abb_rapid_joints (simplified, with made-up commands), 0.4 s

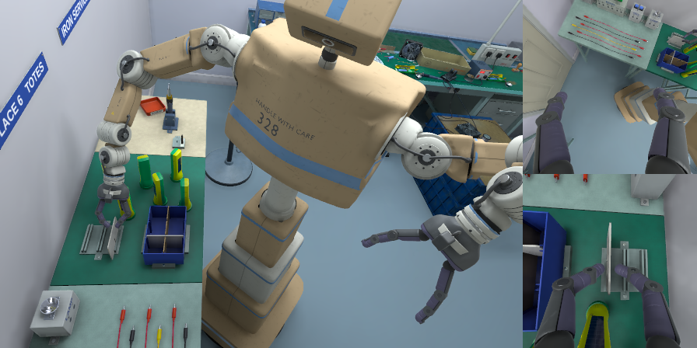R joints 29 59 -74 78 -18 -3 141, 384 -393 99, 43 28 -86, 63 -77 6, 15, tips 0 -16 146, 0 15 147. L joints 30 116 9 144 -60 33 -136, 279 338 566, 42 -27 -87, -44 -90 7, 126, tips 0 75 146, 0 -74 147. Torso joints 736. Base. Camera 669 205 1076, -61 -27 -74, -56 81 17
T_ROB_R: MoveAbsJ [29.4,58.7,-73.7,77.6,-18.4,-3.4,141.1], v10, fine, tool0;
T_ROB_R: g_MoveTo 14.5;
T_ROB_R: Set_thumb [0.0,-15.9,145.6];
T_ROB_R: Set_index [0.0,15.2,146.5];
T_ROB_L: MoveAbsJ [30.4,115.6,9.2,143.6,-60.2,33.1,-135.8], v10, fine, tool0;
T_ROB_L: g_MoveTo 126.1;
T_ROB_L: Set_thumb [0.0,74.6,146.0];
T_ROB_L: Set_index [0.0,-74.1,146.5];
Set_torso [735.9];
Set_base [0.0,0.0,0.0];

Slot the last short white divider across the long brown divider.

T_ROB_R: MoveAbsJ [30.9,56.0,-77.2,73.4,-16.3,-2.0,141.3], v50, fine, tool0;
T_ROB_R: g_MoveTo 5.4;
T_ROB_R: Set_thumb [0.0,-11.9,145.6];
T_ROB_R: Set_index [0.0,10.2,146.5];
T_ROB_L: MoveAbsJ [30.5,115.7,9.3,143.6,-60.3,33.3,-135.7], v10, fine, tool0;
Set_base [0.1,0.1,0.0];
